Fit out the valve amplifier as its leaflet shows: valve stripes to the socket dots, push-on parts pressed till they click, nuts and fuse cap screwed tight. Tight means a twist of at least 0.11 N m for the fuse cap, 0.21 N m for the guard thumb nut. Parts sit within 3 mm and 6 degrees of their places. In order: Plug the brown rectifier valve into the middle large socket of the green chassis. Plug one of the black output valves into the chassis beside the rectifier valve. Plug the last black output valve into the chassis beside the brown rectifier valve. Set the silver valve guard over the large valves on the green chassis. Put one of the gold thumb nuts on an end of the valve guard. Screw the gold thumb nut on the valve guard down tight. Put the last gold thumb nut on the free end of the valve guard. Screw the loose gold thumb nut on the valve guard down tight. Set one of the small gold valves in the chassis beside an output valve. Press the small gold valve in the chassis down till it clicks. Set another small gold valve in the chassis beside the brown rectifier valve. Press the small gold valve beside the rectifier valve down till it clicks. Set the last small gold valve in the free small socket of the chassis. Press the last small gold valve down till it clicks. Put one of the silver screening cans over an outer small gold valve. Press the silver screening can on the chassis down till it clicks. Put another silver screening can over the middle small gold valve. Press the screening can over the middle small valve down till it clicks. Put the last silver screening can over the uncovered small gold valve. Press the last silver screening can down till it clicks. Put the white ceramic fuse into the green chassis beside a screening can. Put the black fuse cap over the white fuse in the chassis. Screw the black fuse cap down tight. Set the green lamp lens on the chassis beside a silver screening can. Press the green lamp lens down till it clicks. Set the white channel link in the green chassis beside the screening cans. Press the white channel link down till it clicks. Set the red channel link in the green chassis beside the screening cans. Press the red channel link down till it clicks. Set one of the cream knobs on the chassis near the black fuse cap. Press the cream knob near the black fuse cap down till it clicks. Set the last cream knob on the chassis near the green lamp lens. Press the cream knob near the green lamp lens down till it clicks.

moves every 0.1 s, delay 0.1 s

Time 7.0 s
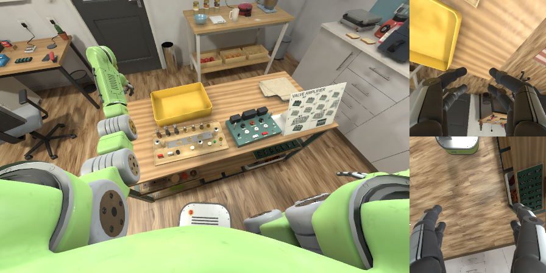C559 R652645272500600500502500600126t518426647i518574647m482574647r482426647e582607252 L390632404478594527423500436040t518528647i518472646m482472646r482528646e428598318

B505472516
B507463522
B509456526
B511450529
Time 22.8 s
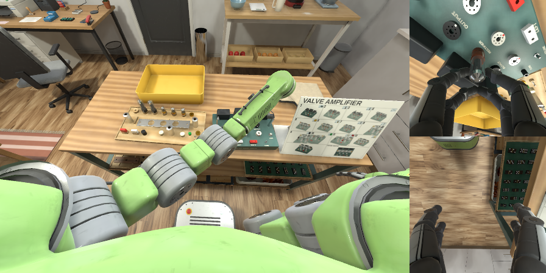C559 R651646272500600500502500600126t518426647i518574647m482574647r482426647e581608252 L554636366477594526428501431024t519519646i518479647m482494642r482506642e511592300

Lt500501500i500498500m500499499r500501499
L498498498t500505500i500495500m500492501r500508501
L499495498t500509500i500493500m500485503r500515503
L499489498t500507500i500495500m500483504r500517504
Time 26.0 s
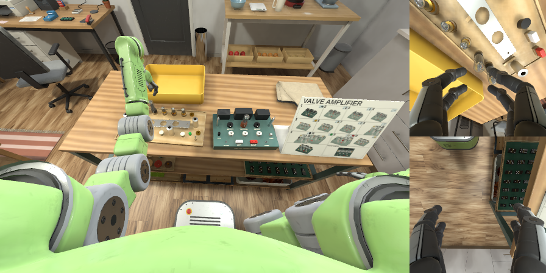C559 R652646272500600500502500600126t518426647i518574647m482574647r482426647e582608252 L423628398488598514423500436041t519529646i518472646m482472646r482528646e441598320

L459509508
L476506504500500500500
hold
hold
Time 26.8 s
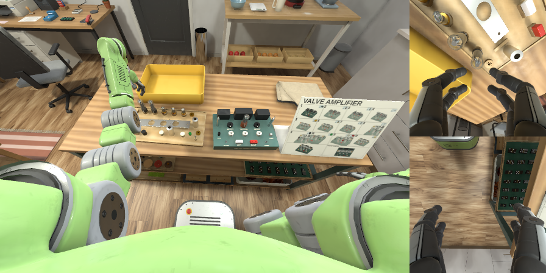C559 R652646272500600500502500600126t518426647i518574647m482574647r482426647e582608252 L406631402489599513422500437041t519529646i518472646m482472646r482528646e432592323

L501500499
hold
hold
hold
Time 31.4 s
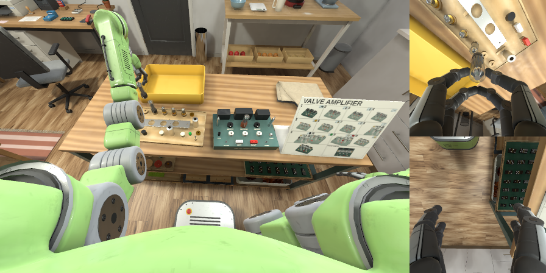C559 R652646272500600500502500600126t518426647i518574647m482574647r482426647e582608252 L422609398489598515423501437022t518518646i518480646m482495641r482505641e439585323

L553496485i499545472
L554499485499499500500i499545472
L553500484499498499500i499545472
L553501484i499545472
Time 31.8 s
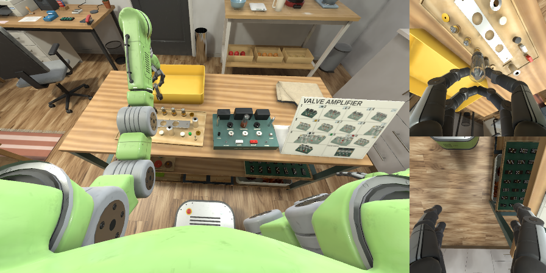C559 R652646272500600500502500600126t518426647i518574647m482574647r482426647e581608252 L444608392488598514423500436022t519518646i518480646m482495641r482505641e450585317

L553501484i499545472
L553500484499499500500i499545472
L553500485i499545472
L553500485499499499500i499545472
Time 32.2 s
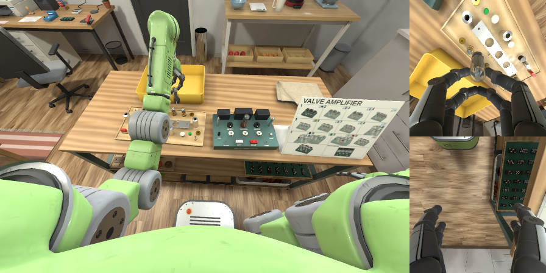C559 R652646272500600500502500600126t518426647i518574647m482574647r482426647e581608252 L467608386488598514425500434022t519518646i518480646m482495641r482505641e462583311

L552500485499499499500i499545472
L552500485
L552499485500499500500
L552499485
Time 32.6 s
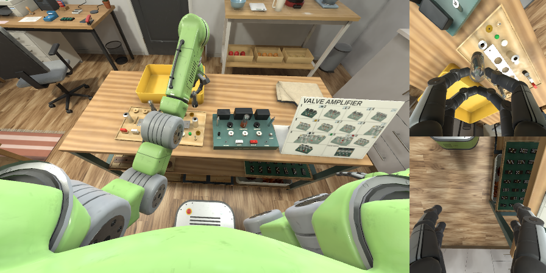C559 R652646272500600500502500600126t518426647i518574647m482574647r482426647e581608252 L491608379488598513425499433022t519518646i518480646m482495641r482505641e472581307

L552499485500499499500
L552500484
L551503485500499499500
L550507485
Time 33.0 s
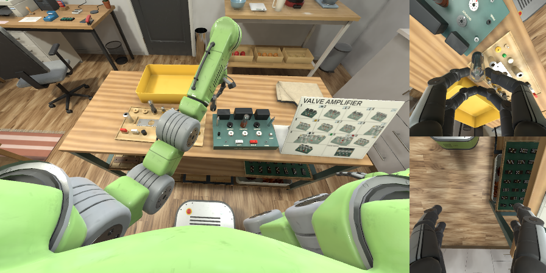C559 R652646272500600500502500600126t518426647i518574647m482574647r482426647e581608252 L514608373487598512427499432022t519518646i518480646m482495641r482505641e484578305

L546514486500499499500
L537522489
L526529492
L514534495
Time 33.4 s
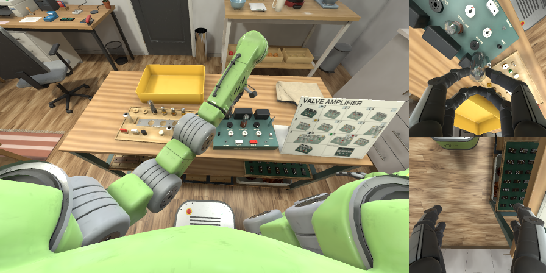C559 R651646272500600500502500600126t518426647i518574647m482574647r482426647e581608252 L532616368487598512428499431022t519518646i518480646m482495641r482505641e495582304

L506529496
L501514498
L499502499
hold
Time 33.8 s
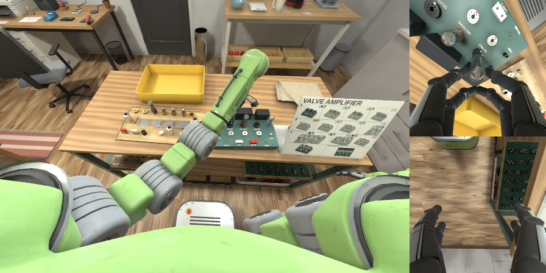C559 R651646272500600500502500600126t518426647i518574647m482574647r482426647e581608252 L535626366488599512428499431022t519518646i518480646m482495641r482505641e497592303

hold
hold
L498499499
L497499499
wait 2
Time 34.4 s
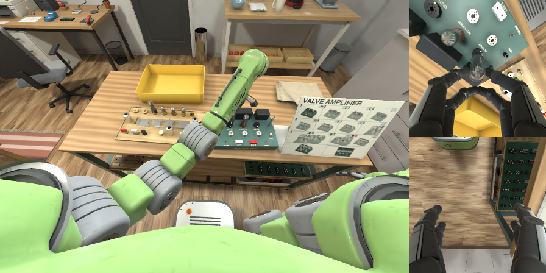C559 R652646272500600500502500600126t518426647i518574647m482574647r482426647e581608252 L535626367488599512427500431022t519518646i518480646m482495641r482505641e497592303

hold
L499503499
L499508500501499500500
L499509500
L499507499e500503500
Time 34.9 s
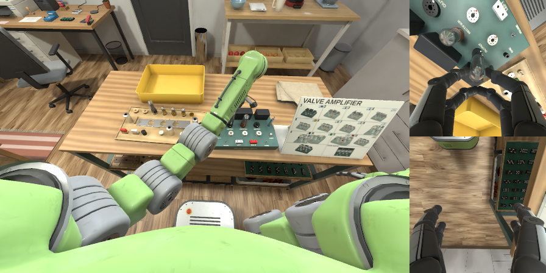C559 R652646272500600500502500600126t518426647i518574647m482574647r482426647e581608252 L535628367488598512428500431022t519518646i518480646m482495641r482505641e497594303

L499506499e499502500
L499506499e499504500
L499509498e499506499
L499510499
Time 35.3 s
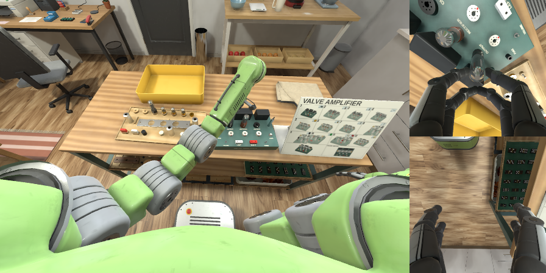C559 R652646272500600500502500600126t518426647i518574647m482574647r482426647e581608252 L535631367488598513428500430022t519518646i518480646m482495641r482505641e496596303

L499512499
L498517499
L497518499
L498515499
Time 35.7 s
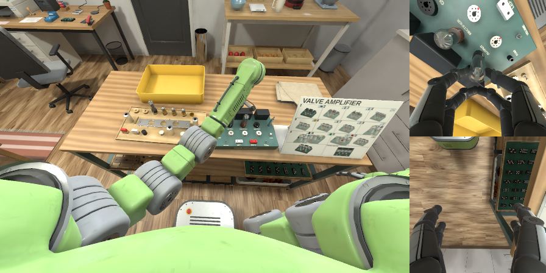C559 R652646273500600500502500600126t518426647i518574647m482574647r482426647e581608254 L536633368489598513428501431022t519519645i518481645m482495641r482505641e497597304

L498510500
L498503499
L498498499
L498495499
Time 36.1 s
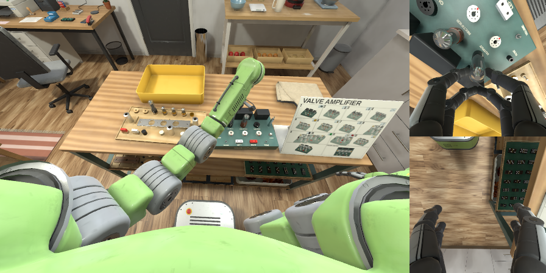C559 R652646273500600500502500600126t518426647i518574647m482574647r482426647e581608253 L536633368489599512428501431022t519518645i518480645m482495641r482505641e496596304

L498494499
hold
hold
L499497499t499483493i500525490m500515492r500485492
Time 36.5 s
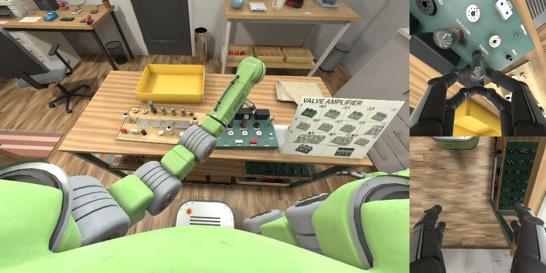C559 R651646272500600500502500600126t518426647i518574647m482574647r482426647e581608252 L535632367488598512428500431022t520519646i518480646m482495641r482505641e496596302

L499498499t500501500i500501500m500501500r500499500
Lt500501500i500499500m500499500r500501500
L498499499t500501500i500499500m500499500r500501500
L498500499t500501499i500499499m500499499r500501499
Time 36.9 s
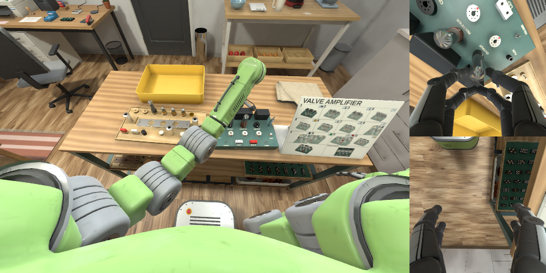C559 R651646272500600500502500600126t518426647i518574647m482574647r482426647e581608252 L535632367488598513428500431027t519521646i518479647m482494642r482506642e496596303

Lt500502500i500499500m500498500r500502500
L499498499t500508500i500493500m500486503r500514503
L499495499i500492500m500483504r500517504
L499489499t499505500i500494500m500484504r500516504
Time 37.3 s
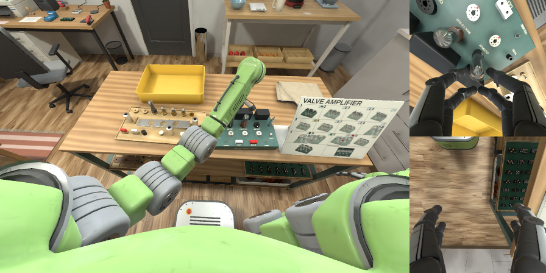C559 R652646272500600500502500600126t518426647i518574647m482574647r482426647e581608252 L535632367488598513428500430032t519524646i518476646m482490642r482510642e496596303

L499483498t499501500i500499500m500490502r500510502
L499479498m500494501r500506501
L495479500500502500500
L476486505500507500500m500498501r500502501
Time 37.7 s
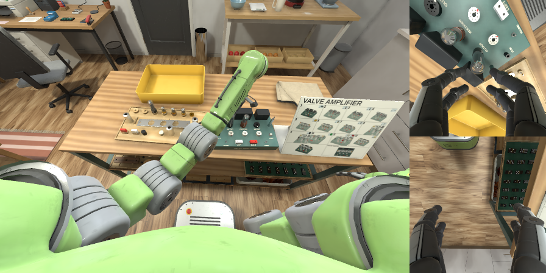C559 R652646272500600500502500600126t518426647i518574647m482574647r482426647e581608252 L535625367488598513428500431042t518529646i518471646m482474646r482526646e497591303

L456495511501512499500
L446500514501515499500
L445500514501516499500
L446499514501515500500
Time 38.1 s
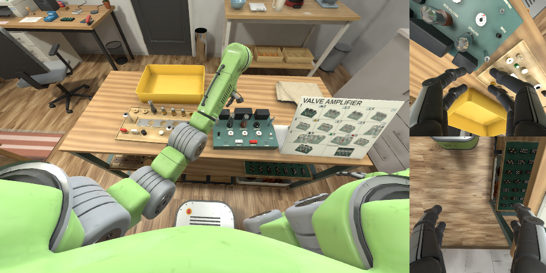C559 R651646272500600500502500600126t518426647i518574647m482574647r482426647e581608252 L520622372491598516418502443041t518529646i518472646m482472647r482528647e487593303

L447499514502515500500
L448499514502515500500
L447500514502515500500
L446500514502515501500
